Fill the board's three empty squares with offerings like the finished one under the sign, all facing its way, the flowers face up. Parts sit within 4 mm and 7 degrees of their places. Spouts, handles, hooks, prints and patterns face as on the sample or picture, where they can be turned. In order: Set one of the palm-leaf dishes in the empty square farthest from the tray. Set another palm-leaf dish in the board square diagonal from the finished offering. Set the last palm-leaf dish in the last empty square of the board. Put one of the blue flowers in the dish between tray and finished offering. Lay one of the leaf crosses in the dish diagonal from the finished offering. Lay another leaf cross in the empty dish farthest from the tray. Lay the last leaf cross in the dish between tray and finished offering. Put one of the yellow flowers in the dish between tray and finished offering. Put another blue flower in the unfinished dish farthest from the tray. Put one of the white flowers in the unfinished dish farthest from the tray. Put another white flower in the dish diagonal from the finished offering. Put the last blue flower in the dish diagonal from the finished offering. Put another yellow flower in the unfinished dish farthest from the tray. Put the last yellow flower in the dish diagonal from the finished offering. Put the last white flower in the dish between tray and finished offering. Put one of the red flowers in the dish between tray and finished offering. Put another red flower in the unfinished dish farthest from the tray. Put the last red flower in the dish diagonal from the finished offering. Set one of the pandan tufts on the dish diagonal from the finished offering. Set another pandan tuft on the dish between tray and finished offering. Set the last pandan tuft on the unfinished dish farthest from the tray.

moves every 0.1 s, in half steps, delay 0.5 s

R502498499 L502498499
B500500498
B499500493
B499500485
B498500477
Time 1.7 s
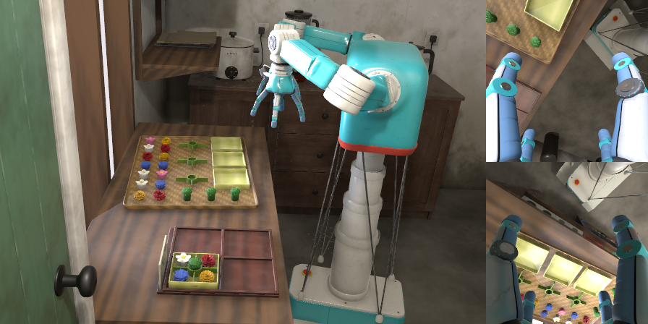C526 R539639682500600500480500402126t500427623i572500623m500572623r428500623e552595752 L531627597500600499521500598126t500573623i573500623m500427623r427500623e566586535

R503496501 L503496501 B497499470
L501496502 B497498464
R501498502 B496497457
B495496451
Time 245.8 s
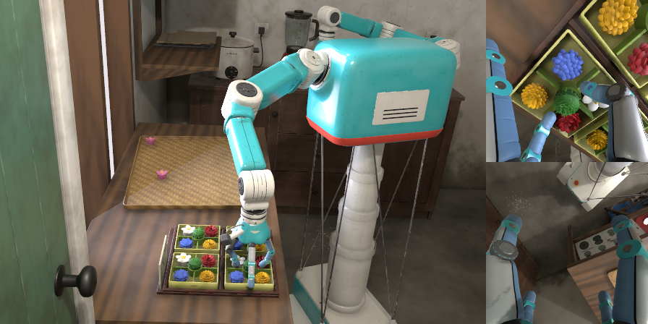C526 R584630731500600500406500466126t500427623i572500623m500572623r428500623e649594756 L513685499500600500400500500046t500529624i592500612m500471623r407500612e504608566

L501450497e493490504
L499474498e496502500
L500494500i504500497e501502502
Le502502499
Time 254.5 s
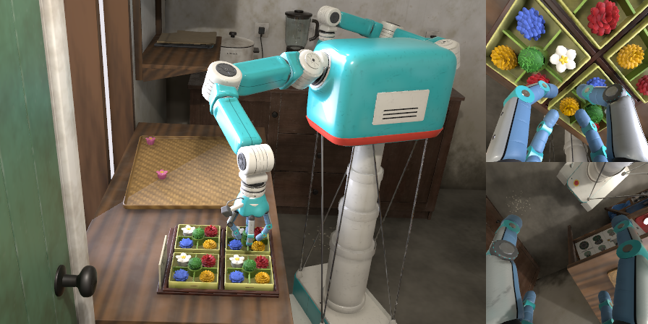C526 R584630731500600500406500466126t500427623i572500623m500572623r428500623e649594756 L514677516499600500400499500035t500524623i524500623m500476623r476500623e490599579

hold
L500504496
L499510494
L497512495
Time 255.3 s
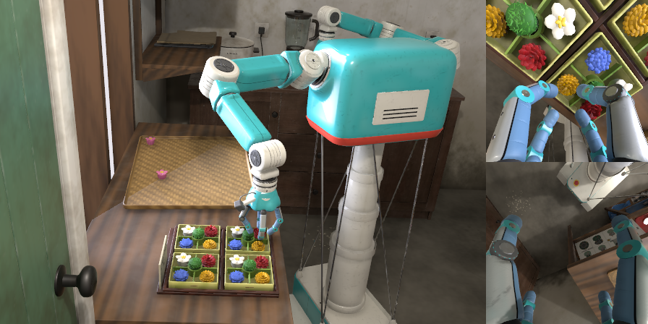C526 R584630731500600500406500466126t500427623i572500623m500572623r428500623e649594756 L520678523499600500400499500035t500524623i524500623m500476623r476500623e488597582

L500520500
L503508501
L503502501e499508503
L504500500
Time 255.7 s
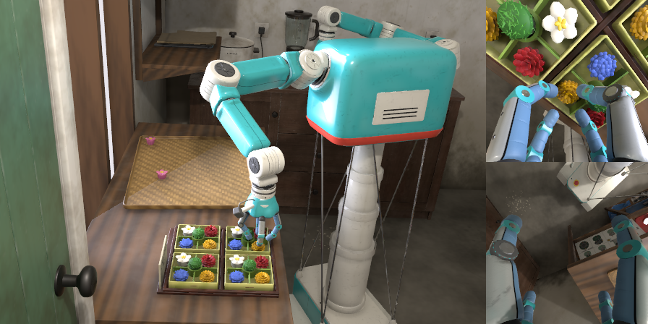C526 R584630731500600500406500466126t500427623i572500623m500572623r428500623e649594756 L519684523499600500400499500035t500524623i524500623m500476623r476500623e489599581

L505498502
L505498502
L503498501i499500500m500501500r502500500
L500494500t500499500i497500499m500503499r504500499
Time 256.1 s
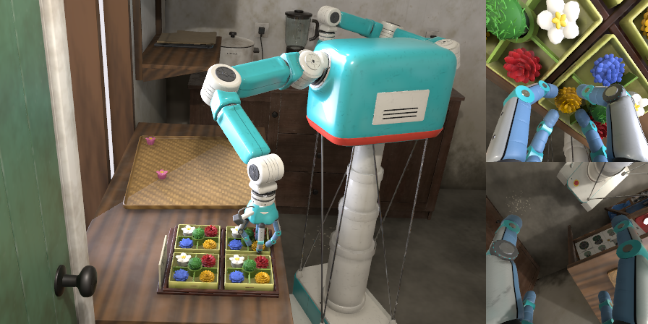C526 R584630731500600500406500466126t500427623i572500623m500572623r428500623e649594756 L520687523499600500400499500035t500524623i524500623m500476623r476500623e489602580

L497488499
L499476498t500498500m500503499
L499466498t500500501i502500501m500498501r497500501
L501458497r497500501
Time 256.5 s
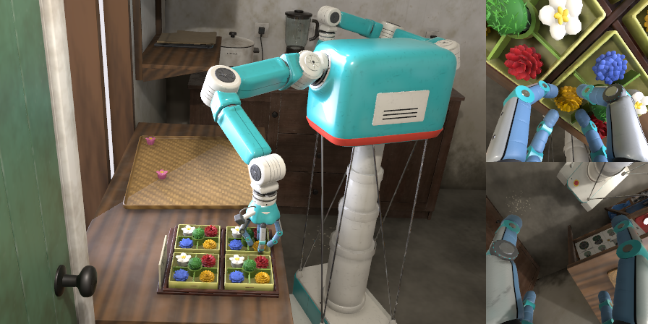C526 R584630731500600500406500466126t500427623i572500623m500572623r428500623e649594756 L521687523499600500400499500035t500524623i523500623m500476623r476500623e489602580

L502454499
L500468500
Lr499500500
hold
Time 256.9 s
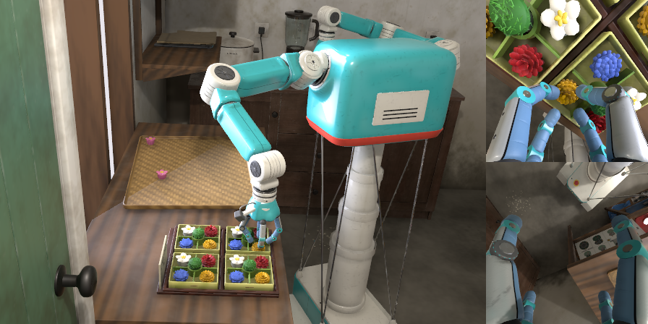C526 R584630731500600500406500466126t500427623i572500623m500572623r428500623e649594756 L520684523499600500400499500031t500523623i521500622m500479622r480500622e489601581

hold
L499512498
L498526496
L498536496
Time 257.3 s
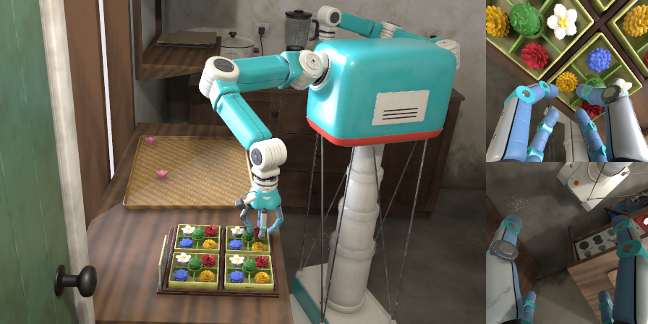C526 R584630731500600500406500466126t500427623i572500623m500572623r428500623e649594756 L520677523499600500400499500034t500524624i523500623m500476623r477500623e488597582

L500540500
L500532500
L501522502
L503510501
L504500503
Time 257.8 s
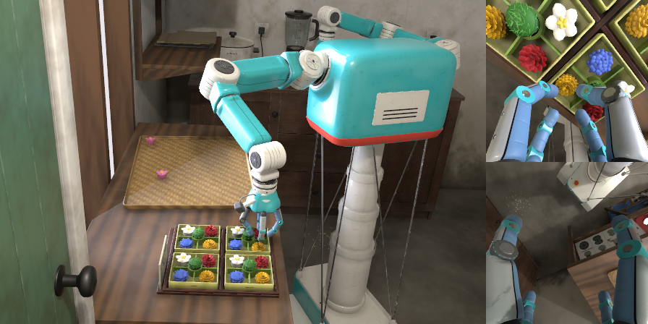C526 R584630731500600500406500466126t500427623i572500623m500572623r428500623e649594756 L520680523499600500400499500034t500524624i523500623m500476623r476500623e488598582

L505500504i501500500
L503498505
L504498507
L505498504
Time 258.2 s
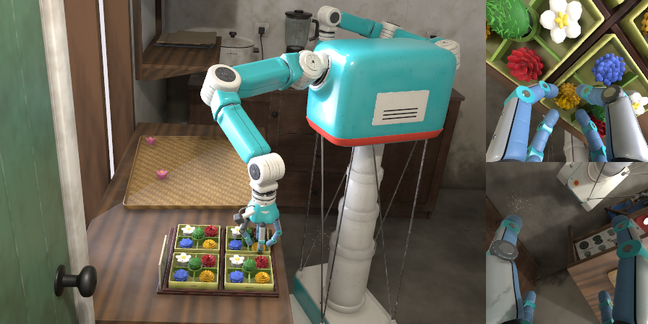C526 R584630731500600500406500466126t500427623i572500623m500572623r428500623e649594756 L520687523499600500400499500034t500524624i523500623m500476623r476500623e489602580

hold
hold
hold
hold
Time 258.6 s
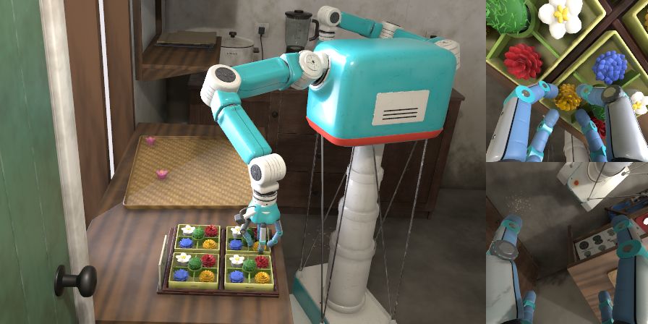C526 R584630731500600500406500466126t500427623i572500623m500572623r428500623e649594756 L521687524499600500400499500034t500524624i524500623m500476623r476500623e489602580

hold
hold
hold
hold
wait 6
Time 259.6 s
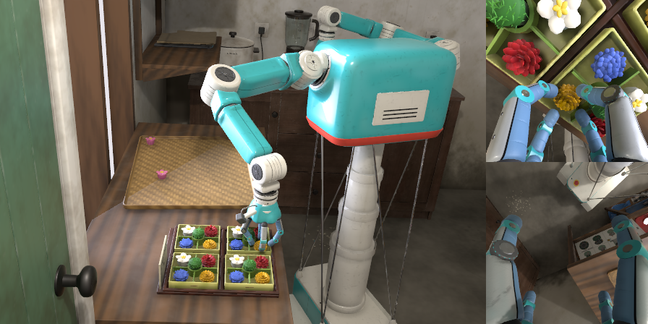C526 R584630731500600500406500466126t500427623i572500623m500572623r428500623e649594756 L521687524499600500400499500034t500524624i524500623m500476623r476500623e489602581

hold
Lm500499500
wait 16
Lm500500501
hold
L500498500
L499494498
L499486498
L499476498m500500499
L503472501
L517474507
L532480513
L547488521
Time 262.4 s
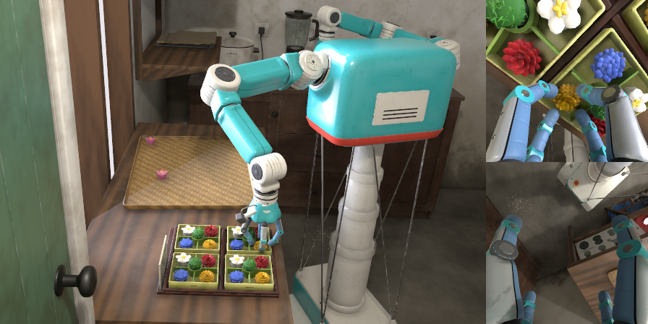C526 R584630731500600500406500466126t500427623i572500623m500572623r428500623e649594756 L521687524499600500400499500034t500524624i524500623m500476624r476500623e489602581

L557498527
L559510526
L550520521
Re500502500 L532528515e509528491
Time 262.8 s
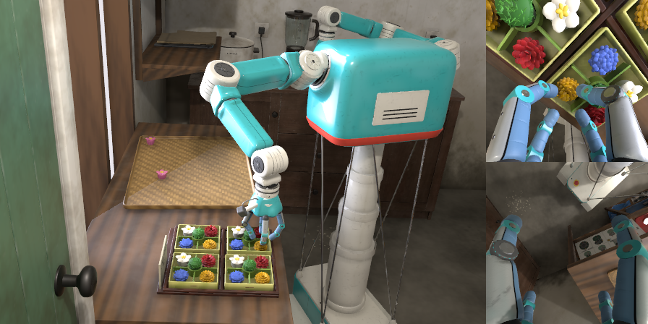C526 R584630731500600500406500466126t500427623i572500623m500572623r428500623e649594756 L522682525499600500400499500034t500524624i524500623m500476623r476500623e489599581

L515532508
L505530502
L502522499499500498500
L500512500
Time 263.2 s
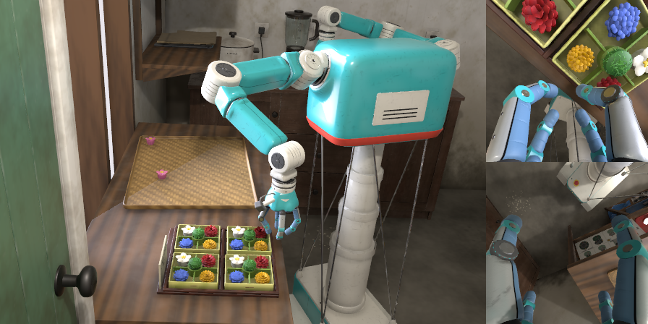C526 R584630731500600500406500466126t500427623i572500623m500572623r428500623e649594756 L534682530499600500400499500034t500524624i524500623m500476623r476500623e490600580

hold
L500498500
hold
hold
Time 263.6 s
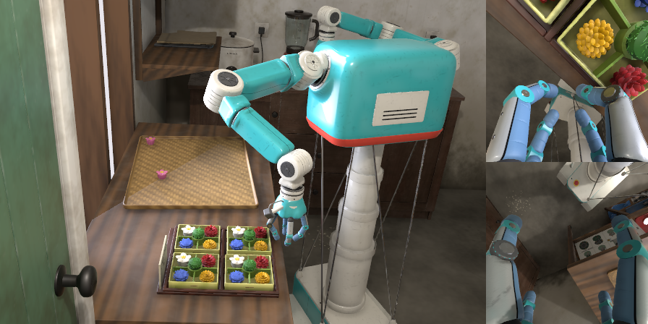C526 R584630731500600500406500466126t500427623i572500623m500572623r428500623e649594756 L538689532499600500400499500034t500524624i524500623m500476623r476500623e492605578

L496498500
L493498499
L493498499
L495498498
L495498498
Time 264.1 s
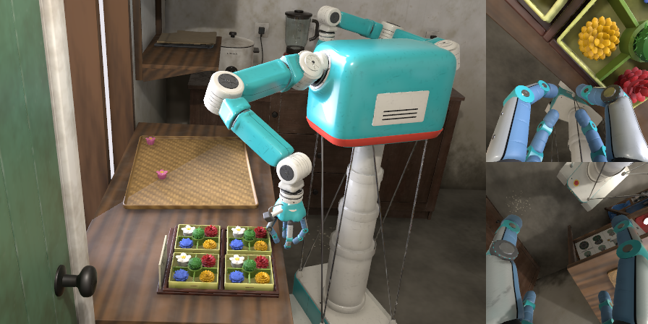C526 R584630731500600500406500466126t500427623i572500623m500572623r428500623e649594756 L538690532500600500400500500034t500524624i524500623m500476623r476500623e492606578

L496498500
hold
hold
L499498498
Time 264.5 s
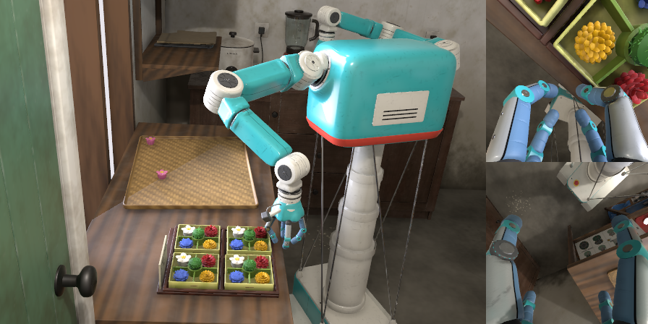C526 R584630731500600500406500466126t500427623i572500623m500572623r428500623e649594756 L537690532500600500400500500034t500524624i524500623m500476623r476500623e491605578

L497498499
L496498500
L496498500
hold
hold
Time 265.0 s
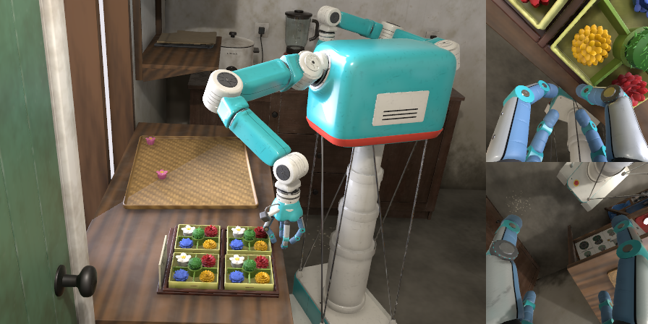C526 R584630731500600500406500466126t500427623i572500623m500572623r428500623e649594756 L536690532500600500400500500034t500524624i524500623m500476623r476500623e491605579

hold
L498498501
L496498502
hold
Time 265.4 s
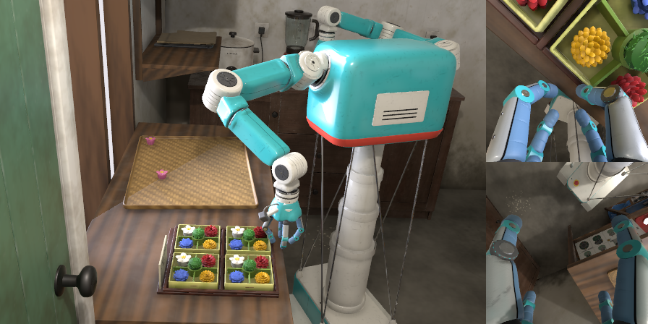C526 R584630731500600500406500466126t500427623i572500623m500572623r428500623e649594756 L536690532500600500400500500034t500524624i524500623m500476623r476500623e491605579

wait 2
L500478500
L497458499
L480450501
L459452503
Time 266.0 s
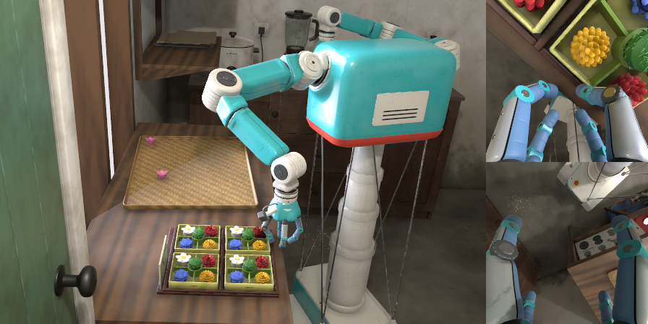C526 R584630731500600500406500466126t500427623i572500623m500572623r428500623e649594756 L535690532500600500400500500034t500524624i524500623m500476623r476500623e490604579

L429466508
L408484510
L399494510
L396496509
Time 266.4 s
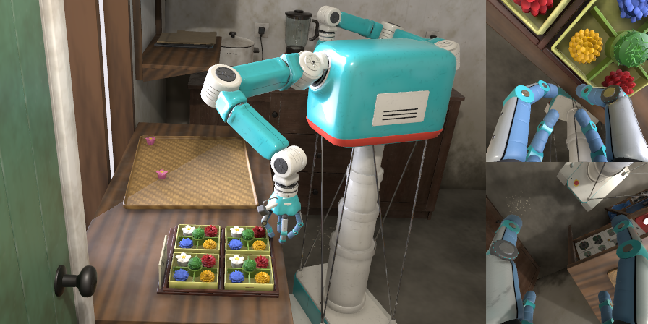C526 R584630731500600500406500466126t500427623i572500623m500572623r428500623e649594756 L534685532500600500400500500034t500524624i524500623m500476623r476500623e490602580

L399498510502500499500
L397498511
L396498512
L399498510
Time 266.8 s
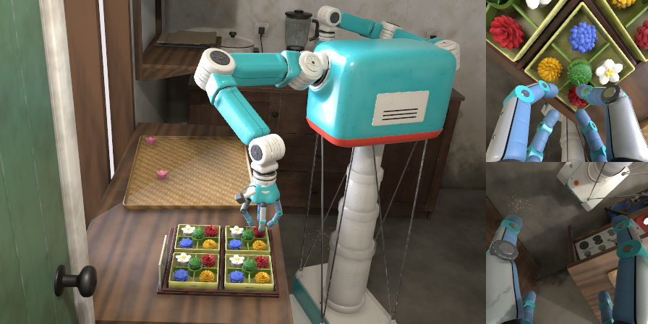C526 R584630731500600500406500466126t500427623i572500623m500572623r428500623e649594756 L518679534500600499400500500034t500524624i524500623m500476623r476500623e485593588

L412498508
L427498507
L444498505
L460498505
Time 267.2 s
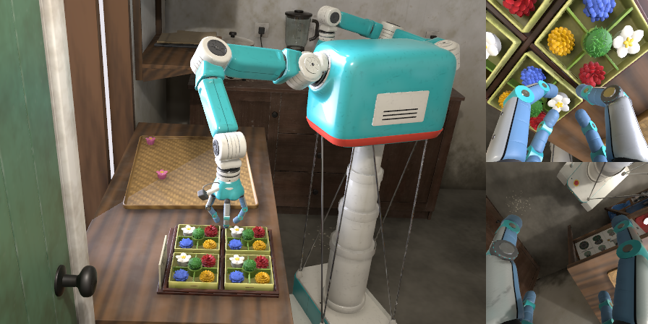C526 R584630731500600500406500466126t500427623i572500623m500572623r428500623e649594756 L495679536501600500400501500034t500524624i524500623m500476623r476500623e481587595

L480498501
hold
hold
L501504497
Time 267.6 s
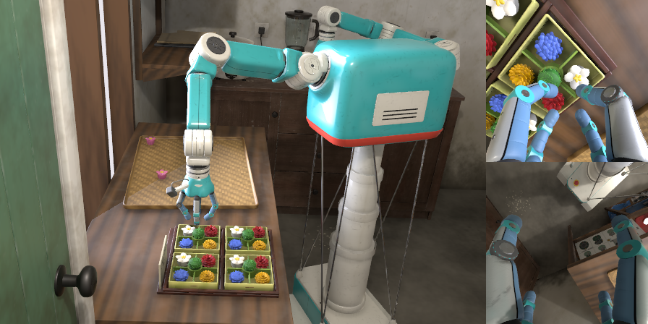C526 R584630731500600500406500466126t500427623i572500623m500572623r428500623e649594756 L476679538501600500400501500034t500524624i524500623m500476623r476500623e481585598

L502508495
L499510494
L500512496
L499522498
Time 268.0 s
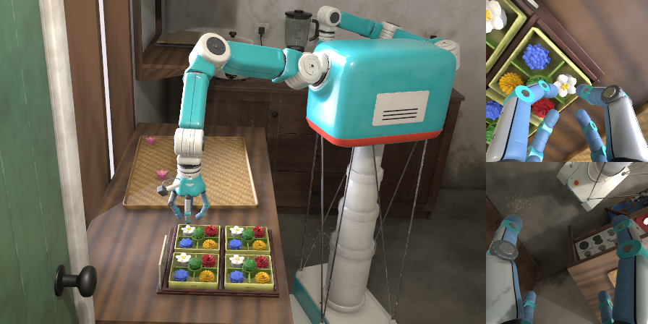C526 R584630731500600500406500466126t500427623i572500623m500572623r428500623e649594756 L472679539500600500400500500034t500524624i524500623m500476623r476500623e480585598

L500530500
L500528500
L500518500
L500508500
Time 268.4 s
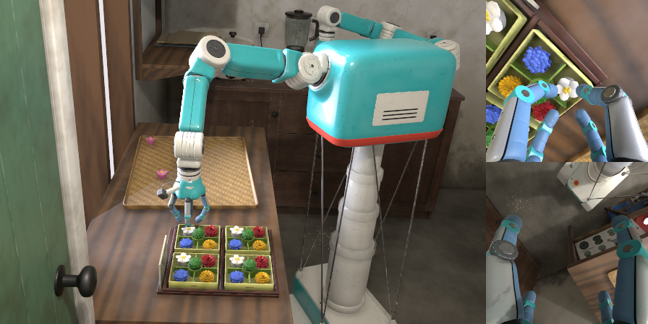C526 R584630731500600500406500466126t500427623i572500623m500572623r428500623e649594756 L472681538500600500400500500034t500524624i524500623m500476623r476500623e480587597

L499502503
L497498504
L497498504
L496498502
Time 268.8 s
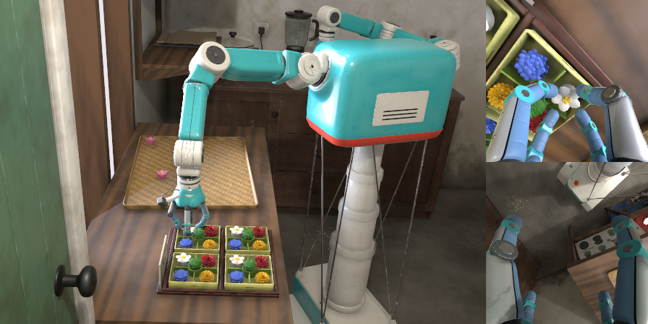C526 R584630731500600500406500466126t500427623i572500623m500572623r428500623e649594756 L472687538500600500400500500034t500524624i524500623m500476623r476500623e481590596

L498498501
L500494500
L502486499
L503476496
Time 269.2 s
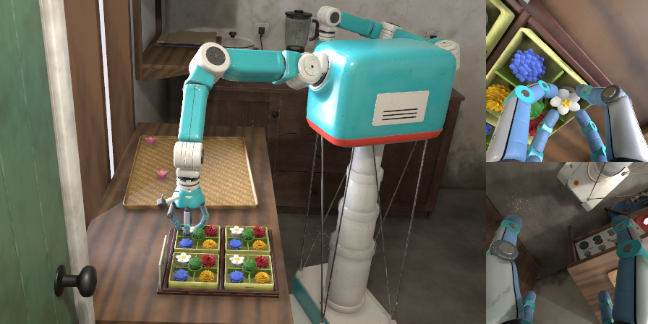C526 R584630731500600500406500466126t500427623i572500623m500572623r428500623e649594756 L472687538500600500400500500034t500524624i524500623m500476623r476500623e481591596

L501468497
L500460500
L502462499
L502476499
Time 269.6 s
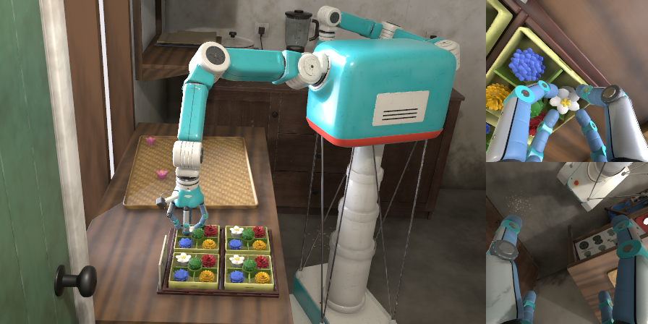C526 R584630731500600500406500466126t500427623i572500623m500572623r428500623e649594756 L471687539500600500400500500034t500524624i524500623m500476623r476500623e480590596

L500490500
hold
hold
L516498505
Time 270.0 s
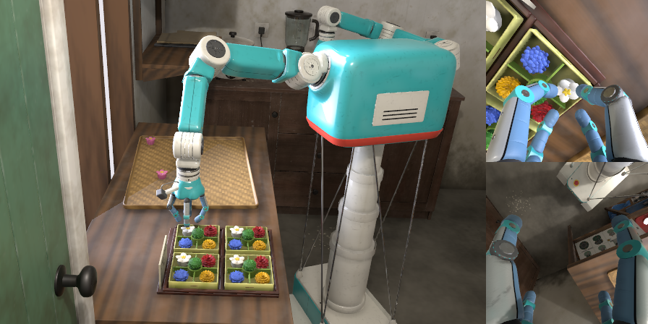C526 R584630731500600500406500466126t500427623i572500623m500572623r428500623e649594756 L472680539500600500400500500034t500524624i524500623m500476623r476500623e480586598

L536500513
L554504521
L567506528
L576510533
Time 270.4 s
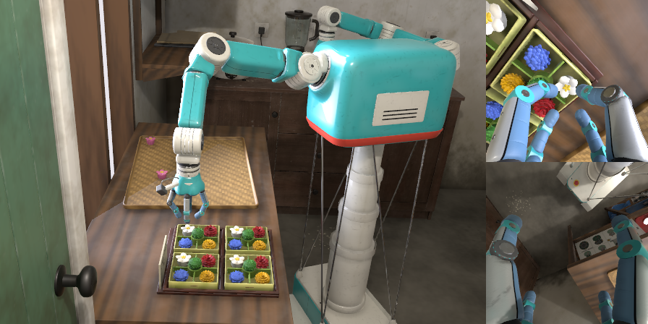C526 R584630731500600500406500466126t500427623i572500623m500572623r428500623e649594756 L472678539500600500400500500034t500524624i524500623m500476623r476500623e480585598

L584512535
L587514536
L587514536
L584510535
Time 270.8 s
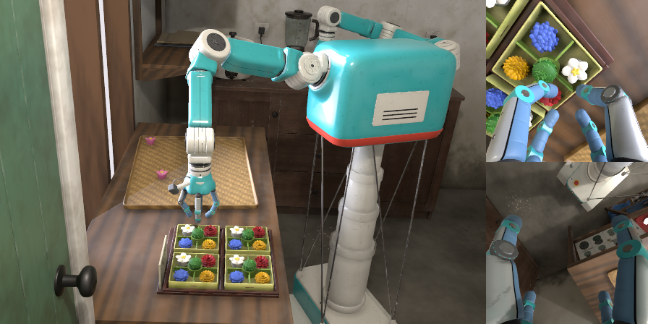C526 R584630731500600500406500466126t500427623i572500623m500572623r428500623e649594756 L481679542500600500400500500034t500524624i524500623m500476623r476500623e480583600

L578510533
L555520523
L528530510
L509530504
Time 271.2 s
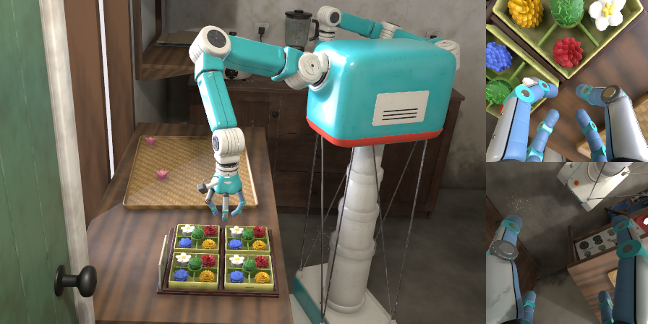C526 R584630731500600500406500466126t500427623i572500623m500572623r428500623e649594756 L499682550500600500400500500034t500524624i524500623m500476623r476500623e480581601

L503522501
L500510500
hold
hold
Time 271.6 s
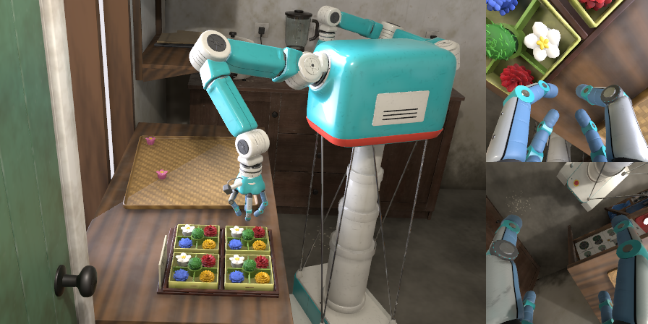C526 R584630731500600500406500466126t500427623i572500623m500572623r428500623e649594756 L513686556500600500400500500034t500524624i524500623m500476623r476500623e480583599

hold
L500498496
L501498493
L502498490
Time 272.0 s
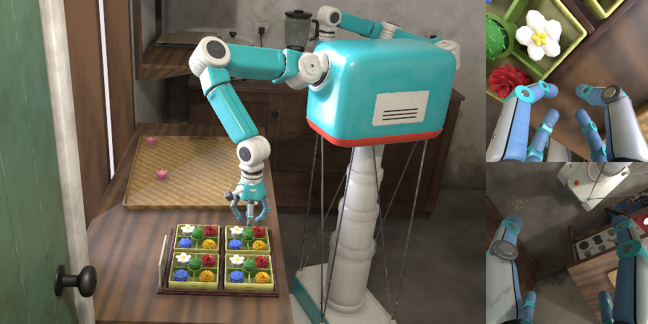C526 R584630731500600500406500466126t500427623i572500623m500572623r428500623e649594756 L514690556500600500400500500034t500524624i524500623m500476623r476500623e481587597

L501498493
L500498496
L500498496
hold
hold
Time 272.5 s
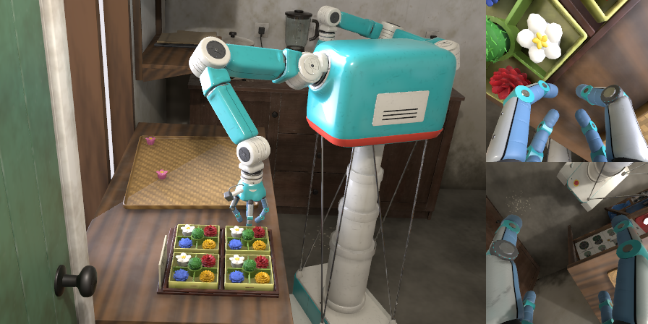C526 R584630731500600500406500466126t500427623i572500623m500572623r428500623e649594756 L513690556500600500400500500034t500524624i524500623m500476623r476500623e481587597

hold
hold
hold
L501496502
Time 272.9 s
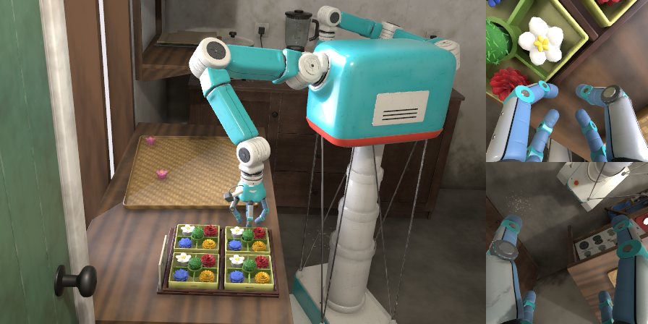C526 R584630731500600500406500466126t500427623i572500623m500572623r428500623e649594756 L513690554500600500400500500034t500524624i523500623m500476623r476500623e481588596

L502492504
L499478503
L497464499
L494454488
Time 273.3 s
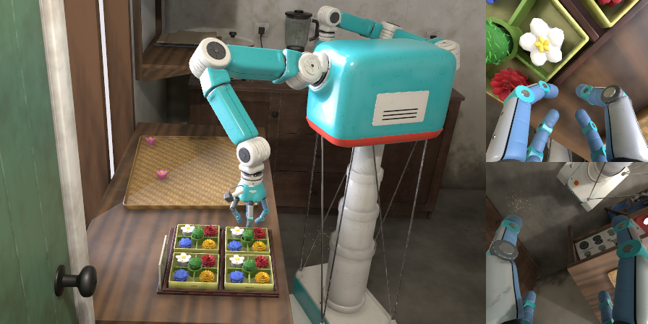C526 R584630731500600500406500466126t500427623i572500623m500572623r428500623e649594756 L513690554500600500400500500034t500524624i523500623m500476623r476500623e481588596

L488454472
L476468449
L467482434
L469492437
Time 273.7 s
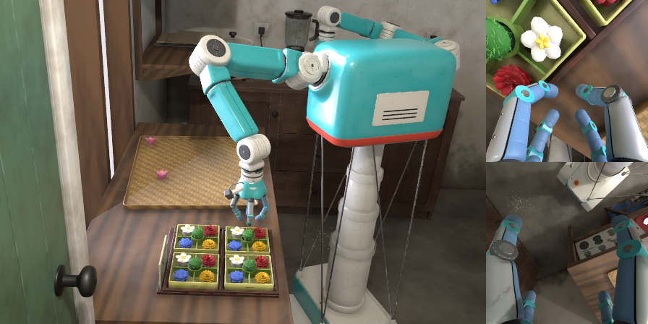C526 R584630731500600500406500466126t500427623i572500623m500572623r428500623e649594756 L513687555500600500400500500034t500524624i524500623m500476623r476500623e481586597

L478496453
L488498477
hold
hold
